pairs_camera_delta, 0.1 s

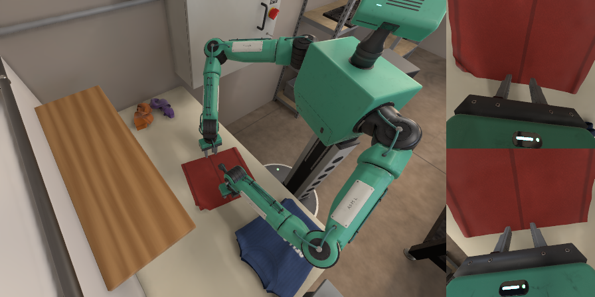R -67 28 1145, -2 62 78, -91 32 -28, 42. L 30 220 1017, -10 52 85, 91 -30 29, 40. Base. Camera 1776, 5 -58 -81

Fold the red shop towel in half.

R: position x=-3 y=+12 z=+14 rotation rx=-0.1 ry=+0.0 rz=+0.1 grip=-1 | L: position x=+0 y=+12 z=+12 rotation rx=+0.0 ry=-0.2 rz=-0.5 grip=-1 | base forward=+0 left=+0 turn_left=+0.0
